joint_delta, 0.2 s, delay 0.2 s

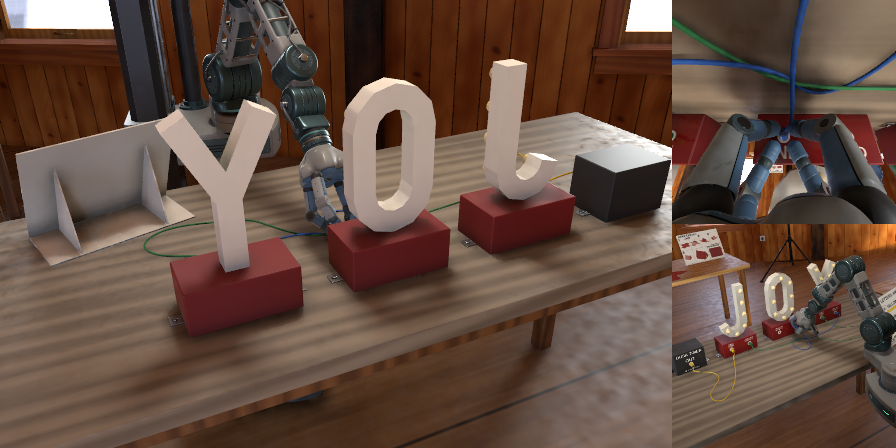R joints 90 -24 25 119 8 -8 -36, 234 -661 53, 17 -69 -71, 81 -32 50, 21, tips 0 -20 158, 20 0 158, 0 20 157, -20 0 157. Torso joints 536. Base. Camera 59 -1667 599, 14 87 -47, 98 -17 -3

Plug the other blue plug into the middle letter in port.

R531448476523515503517514t500494500i506500500m500507500r493500500 B500500500
